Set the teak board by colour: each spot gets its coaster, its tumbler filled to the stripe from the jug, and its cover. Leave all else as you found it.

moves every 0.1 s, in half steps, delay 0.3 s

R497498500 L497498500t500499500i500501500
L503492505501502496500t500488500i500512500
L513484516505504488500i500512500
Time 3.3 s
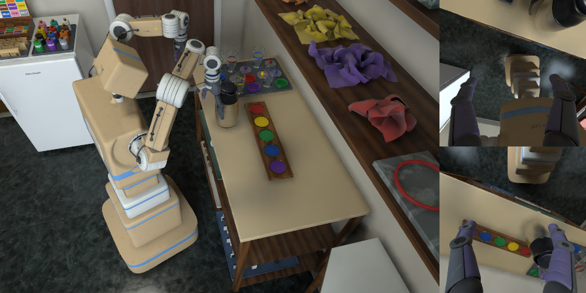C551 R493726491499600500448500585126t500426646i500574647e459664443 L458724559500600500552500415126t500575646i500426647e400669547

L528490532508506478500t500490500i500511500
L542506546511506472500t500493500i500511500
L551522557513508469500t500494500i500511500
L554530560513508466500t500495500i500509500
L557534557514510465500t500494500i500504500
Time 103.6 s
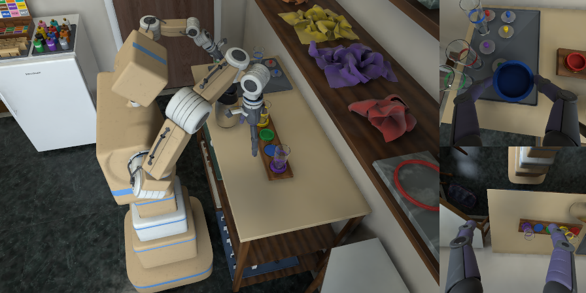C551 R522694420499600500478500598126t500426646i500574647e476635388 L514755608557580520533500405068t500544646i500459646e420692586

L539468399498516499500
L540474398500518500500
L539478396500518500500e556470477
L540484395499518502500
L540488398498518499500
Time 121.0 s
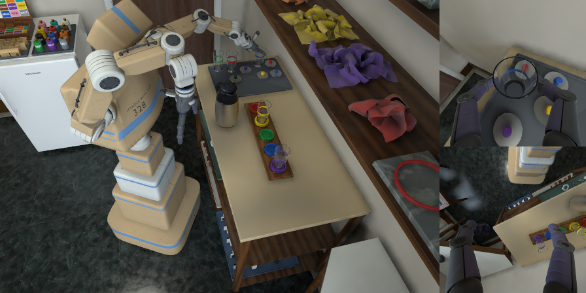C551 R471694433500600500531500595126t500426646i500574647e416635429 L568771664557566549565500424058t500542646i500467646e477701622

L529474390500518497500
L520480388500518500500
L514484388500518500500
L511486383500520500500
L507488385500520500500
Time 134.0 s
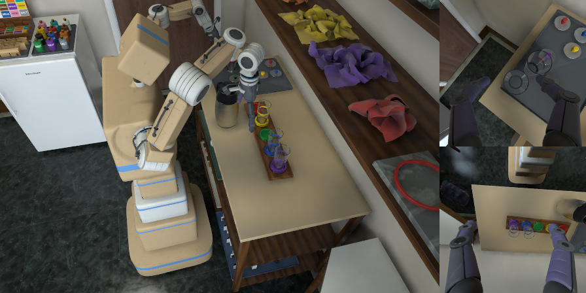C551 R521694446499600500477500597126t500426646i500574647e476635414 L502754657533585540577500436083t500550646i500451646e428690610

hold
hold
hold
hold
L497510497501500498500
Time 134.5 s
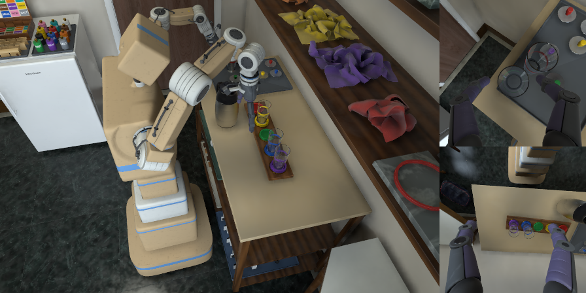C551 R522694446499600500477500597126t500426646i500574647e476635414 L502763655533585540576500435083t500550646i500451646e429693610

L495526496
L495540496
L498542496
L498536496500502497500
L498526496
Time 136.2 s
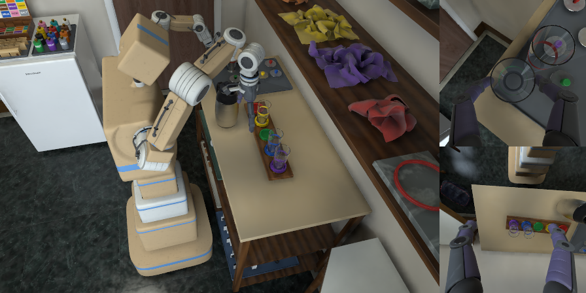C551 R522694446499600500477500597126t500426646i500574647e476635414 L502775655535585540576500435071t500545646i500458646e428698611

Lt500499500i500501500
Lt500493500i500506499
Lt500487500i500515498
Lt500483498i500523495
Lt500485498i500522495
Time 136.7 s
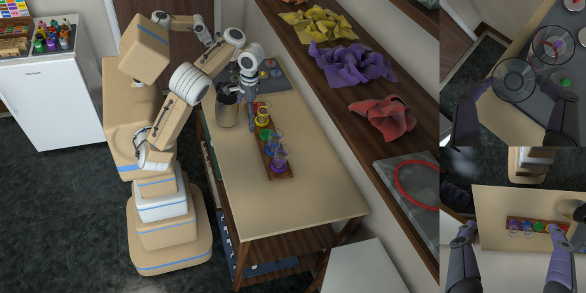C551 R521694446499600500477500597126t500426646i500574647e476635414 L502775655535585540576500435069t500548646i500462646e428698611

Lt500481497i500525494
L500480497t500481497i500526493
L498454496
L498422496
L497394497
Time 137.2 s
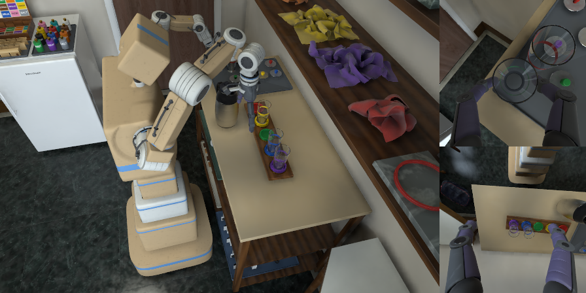C551 R522694446499600500477500597126t500426646i500574647e476635414 L502775655535585540576500435059t500542646i500466646e428698611

L500386487500504500500
L508390470500510500500
L520406443502520501500
L531432418500526503500
L538452401500530503500e516472490
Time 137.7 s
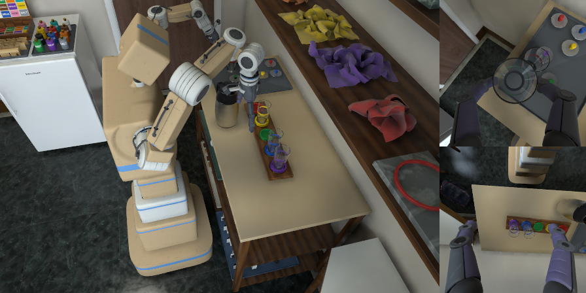C551 R521694446499600500477500597126t500426646i500574647e476635414 L502753654536585539574499433059t500541646i500466646e426692611

L539464394500530500500e519474490
L540468389500530500500e523474488
L540474389500530500500e529470485
L541476388499532502500e533464481
L541478388499532502500e537470479
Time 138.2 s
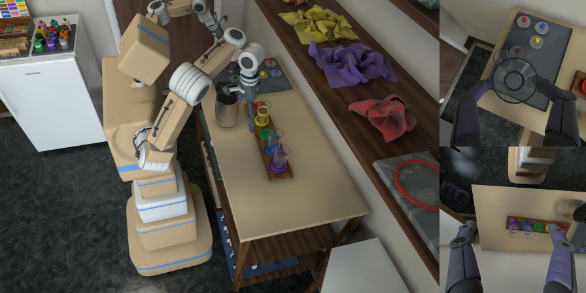C551 R522694446499600500477500597126t500426646i500574647e476635414 L512739632544585530556500417059t500541646i500466646e428684609

L541480390498530499500e540478479
L541484390498530499500e541482477
L539486391500530500500
L540486389500530500500
L541486388500532500500
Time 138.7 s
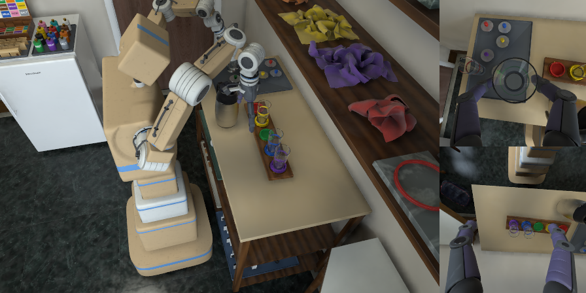C551 R522694446499600500477500597126t500426646i500574647e476635414 L523734604550585518532501405059t500541646i500466646e436677604

L541488390498530499500
L541490390498530499500
L541492390499530502500
L540492392500530500500
L541494388498532499500
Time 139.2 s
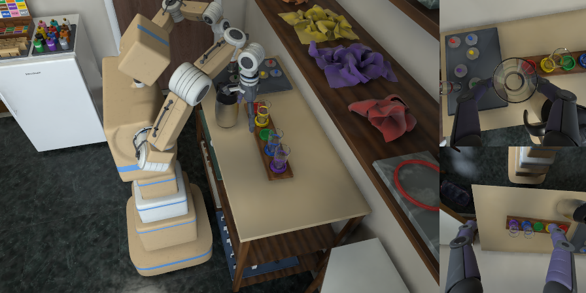C551 R522694446499600500477500597126t500426646i500574647e476635414 L535732575553585504506501400059t500541646i500466646e449673597

L541494390498532499500e552492439
L541496390500530500500
L541498390501530498500
L541502388498530499500
L540506392498530499500
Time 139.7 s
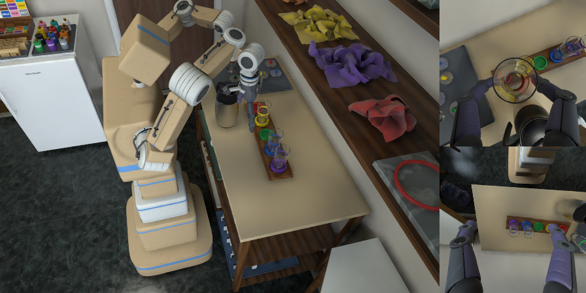C551 R522694446499600500477500597126t500426646i500574647e476635414 L547731547551585489478500402059t500541646i500466646e463671583

L540510395498530499500
L535528407500528497500
L528554424501524498500
L515580455501514498500e525544461
L504596483498506499500e519552490
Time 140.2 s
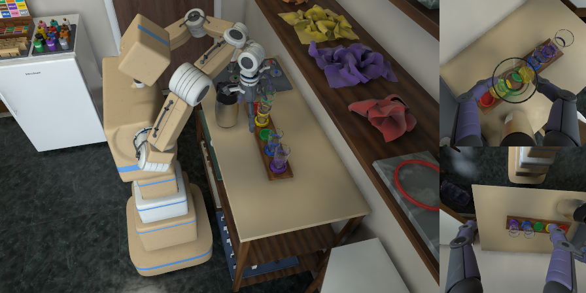C551 R522694446499600500477500597126t500426646i500574647e476635414 L558734519546585475453500412059t500541646i500466646e475672563

L498594499
L498576506
L496546505
L495518503
hold
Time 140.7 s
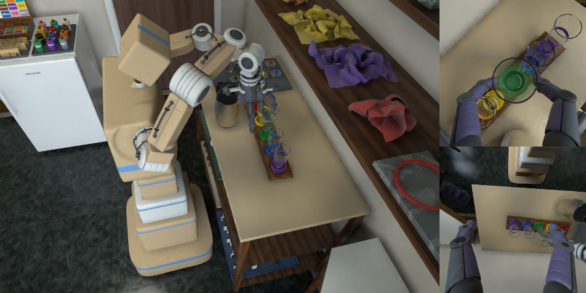C551 R522694446499600500477500597126t500426646i500574647e476635414 L562756510544585471445500417059t500541646i500466646e482683554

hold
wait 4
L496496502
L495496503
hold
hold
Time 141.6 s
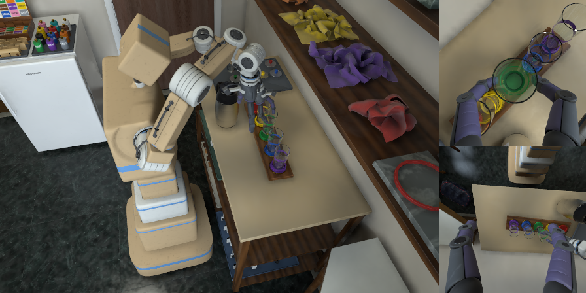C551 R522694446499600500477500597126t500426646i500574647e476635414 L562761511544585471445500416059t500541646i500466646e482687555

hold
L500510503
L503522505499500502500
L502530504
L500528503
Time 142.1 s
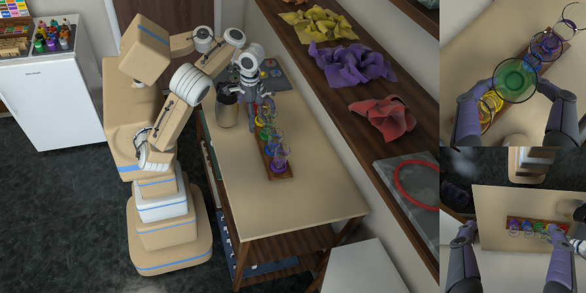C551 R522694446499600500477500597126t500426646i500574647e476635414 L562761511544585471445500416059t500541646i500466646e482687556

L496526502
L496516502
L496508502
L497500500
hold
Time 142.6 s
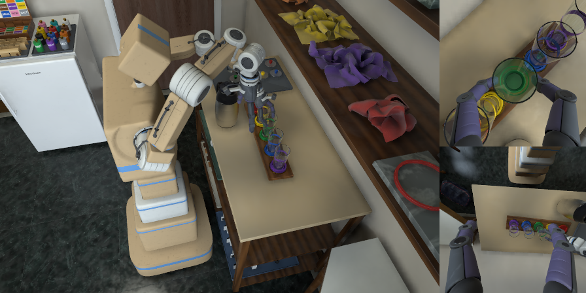C551 R522694446499600500477500597126t500426646i500574647e476635414 L563768512543585471445499416059t500541646i500466646e483692555

hold
Lt500486499i500520496
Lt500495500i500507499
Lt500501500i500499500
L497498500t500503500i500497500
Lt500505500i500496500
Lt500512500i500485500
Lt500508500i500487500
Lt500502500i500491500
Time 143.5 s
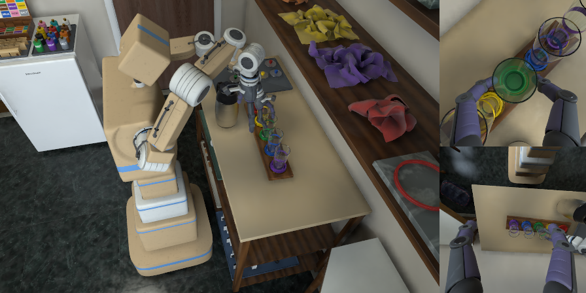C551 R522694446499600500477500597126t500426646i500574647e476635414 L563770512543585471445499416064t500544646i500463646e483693555

hold
hold
L496492499
L497468500
L495442506500498500500
L487430534498488499500
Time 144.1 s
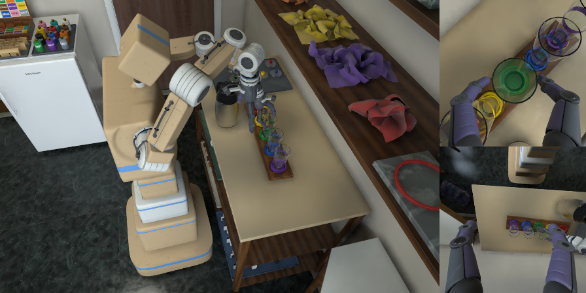C551 R522694446499600500477500597126t500426646i500574647e476635414 L563770512543585471445499416083t500551646i500450647e483693555

L477434564497476497500
L470448593498470496500
L467466606498468496500
L466482610500468497500
L466488610500468497500
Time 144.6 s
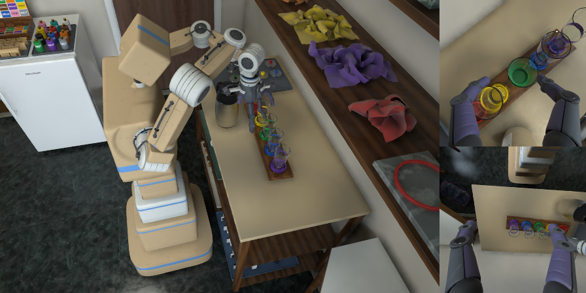C551 R522694446499600500477499597126t500426646i500574647e476635414 L560756521548584475455499411083t500551646i500450647e480685562

L467490609500468497500
L467492612498468496500
L467494612500468494500
L467498609501468496500
L467500609501468496500
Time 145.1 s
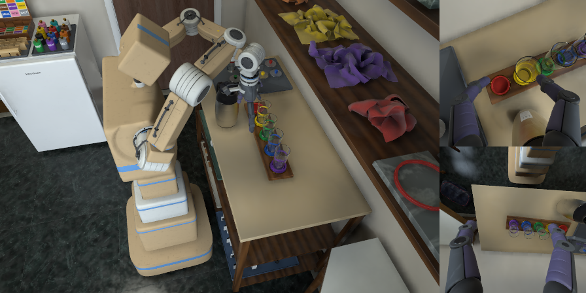C551 R522694446499600500477500597126t500426646i500574647e476635414 L552752550556582489482499402083t500551646i500450647e468681583

L466500610501466496500
L468500607503466497500
L468502607503468497500
L467504609501468496500
L466506610501468496500e465508523
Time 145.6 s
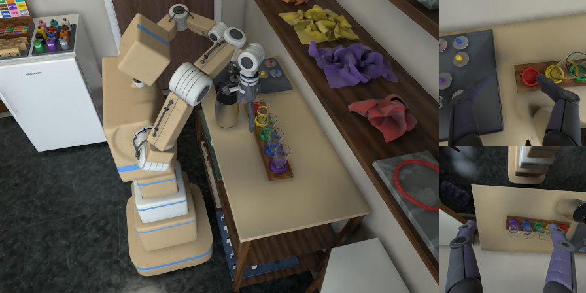C551 R521694446499600500477500597126t500426646i500574647e476635414 L543752580560579506511499401083t500551646i500450647e454683597

L468506607503468497500
L470504606504468495500
L468508607504466495500
L468510607504466495500
L468512607503468497500
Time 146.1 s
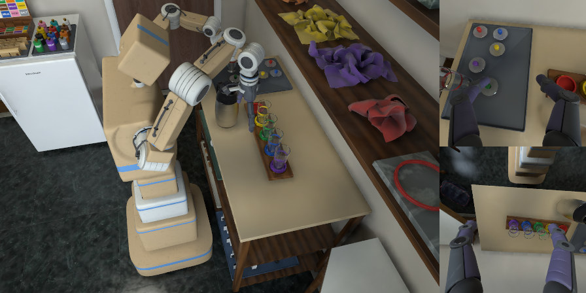C551 R521694447499600500477500597126t500426646i500574647e476635414 L535754609558577524539499408083t500551646i500450647e443686604

L469514610504468498500
L471518604505468497500
L472518597505468497500
L476518580504474495500
L483514557503482497500
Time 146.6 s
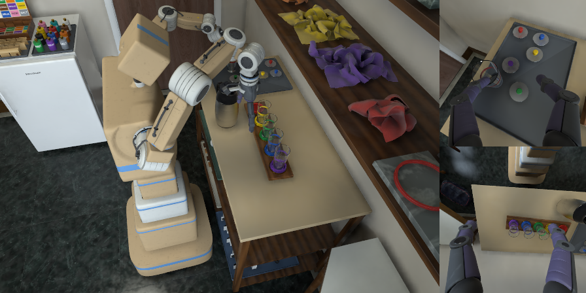C551 R521694446499600500477500597126t500426646i500574647e476635414 L527758639551575542564500423083t500551646i500450647e438690607

L489506528
L495498506503496500500
hold
hold
hold
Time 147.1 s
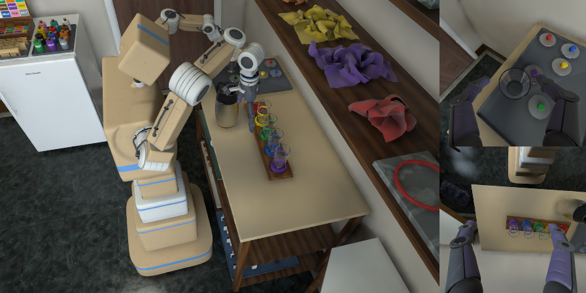C551 R522694447499600500477500597126t500426646i500574647e476635414 L522763655544573551576500435083t500551646i500450647e440694607

hold
hold
L500496494
L501496493
hold
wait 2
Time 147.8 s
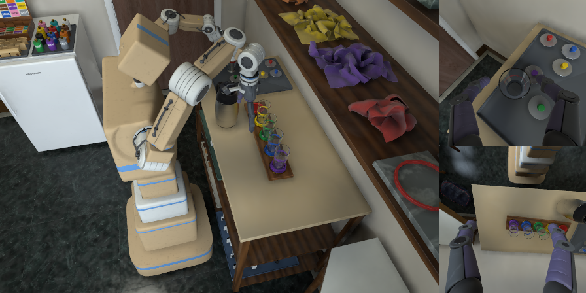C551 R521694446499600500477500597126t500426646i500574647e476635414 L523763654544573552576500435083t500551646i500450647e440694607

L497510497
L498526496
L501538496
L500540497
L498536496498502499500
L498528496
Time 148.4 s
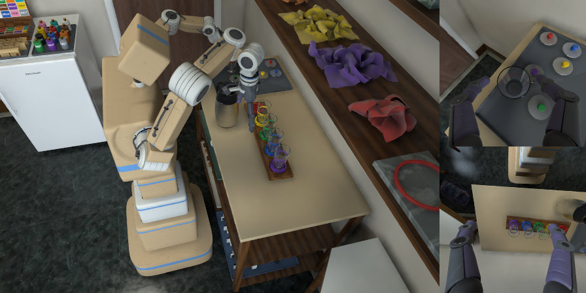C551 R521694446499600500477500597126t500426646i500574647e476635414 L523766654544573552576500435083t500551646i500450647e441695606

L497512497500500500500
hold
hold
L497496497t500493500i500505500
hold
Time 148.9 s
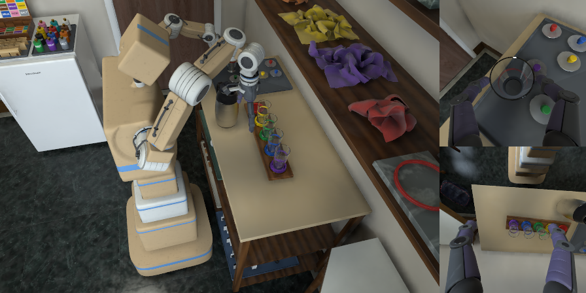C551 R521694446499600500477500597126t500426646i500574647e476635414 L523775654544573551576500435083t500551646i500450647e442699606

Li500505500
Lt500499500i500505500
Li500505500
Lt500499500i500505500
Lt500496500i500505500
Lt500495500i500505500
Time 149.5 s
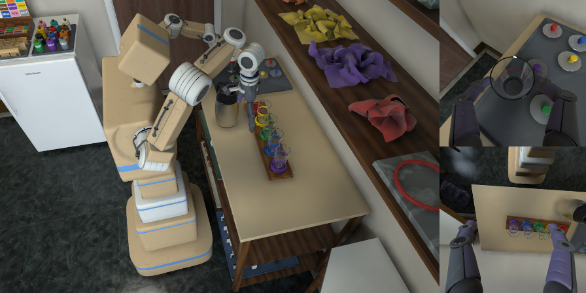C551 R522694446499600500477500597126t500426646i500574647e476635414 L523775654544573552576500435070t500544646i500458646e442699606

Lt500495500i500501500
Lt500495500
Lt500495499i500509499
Lt500489498i500520497
Lt500484497i500528494
hold
L500482494500502500500t500481496i500527493
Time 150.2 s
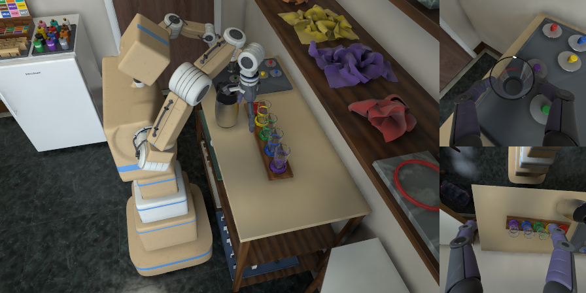C551 R522694446499600500477500597126t500426646i500574647e476635414 L523775654544573552576500435061t500539646i500461647e442699606

L501456490500506500500
L506438471500512500500e489468504
L515434439500520500500e487464502
L523444412500528500500e489468501
L528460397500530500500
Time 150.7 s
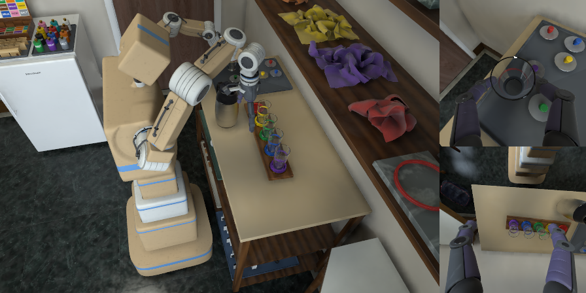C551 R522694447499600500477500597126t500426646i500574647e476635414 L524770653546573550574500433059t500539646i500463646e441698606

L532474393500530500500
L534482390500530500500
L533488388498530499500
L531492387498530499500
L530494389500530500500
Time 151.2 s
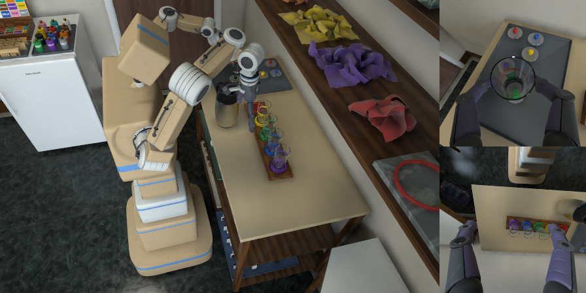C551 R521694446499600500477500597126t500426646i500574647e476635414 L531760630556573538556500417059t500539646i500463646e439691607

L531496390500530500500
L534498390500530500500
L533498391498530499500
L532498393498528499500e545496472
L530500394500528500500e546494468
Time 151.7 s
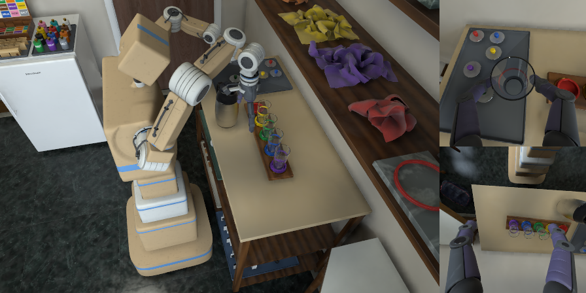C551 R522694446499600500477500597126t500426646i500574647e476635414 L540759601564573522532500405059t500539646i500463646e445690604

L530498394500530500500e548496465
L532498393500530500500
L527498407500524500500
L519498426498520499500
L511496454498512499500
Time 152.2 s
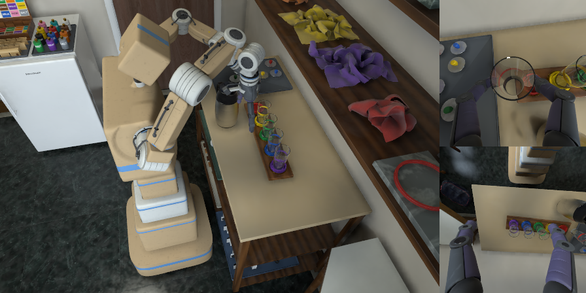C551 R522694446499600500477500597126t500426646i500574647e476635414 L550760574568573505507500400059t500539646i500463646e456688597

L503494479500506500500
hold
hold
L497496500
hold
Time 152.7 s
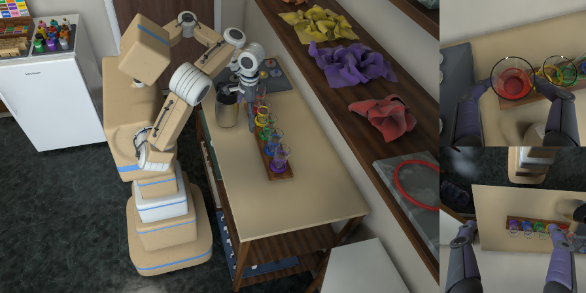C551 R522694446499600500477500597126t500426646i500574647e476635414 L554760560568573496494500400059t500539646i500463646e462689591

hold
hold
hold
L498510499
L500524500500500497500
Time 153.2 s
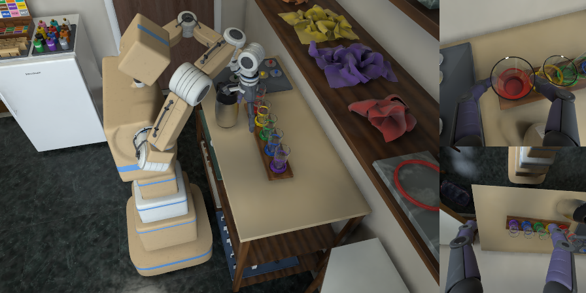C551 R522694446499600500477500597126t500426646i500574647e476635414 L554760560568573496494500400059t500539646i500463646e462689591

L498532499
L497530500
L497524497
L498516496
L497508497
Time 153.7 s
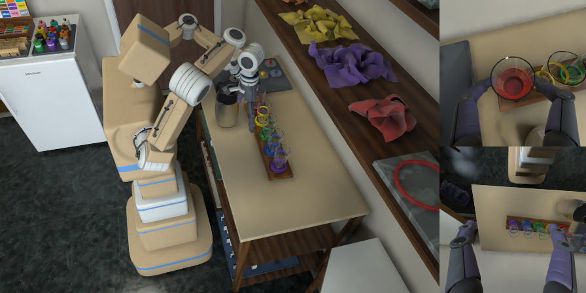C551 R522694446499600500477500597126t500426646i500574647e476635414 L554766561569573496495500400059t500539646i500463646e463692591

hold
hold
hold
R511502481504496495500t500505500i500494500 L498498499t500486498i500520496
R525510461505492491500t500512500i500488500e512500439 Lt500495499i500507499
R540534442507488485500t500511500i500489500e521508405 L498498496t500501500i500499500
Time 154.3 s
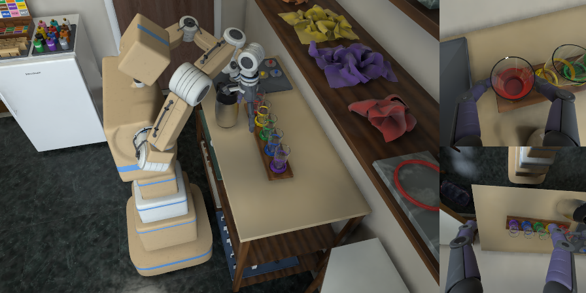C551 R521694446499600500477500597126t500426646i500574647e476635414 L554770561569572496494500400059t500539646i500463646e463695591

R546558434510486482500t500509499i500490499e532524385 Lt500503500i500497500
R550572432511484481500t500507500i500489500e538538385 Lt500505500i500495500
R550578432510484479500t500506500i500489500e536546391 Lt500512500i500488500
R549576434510484479500t500506500i500488500e535558401 Lt500508500
R549576434508484478500t500506500i500489500e533568407 Li500494500
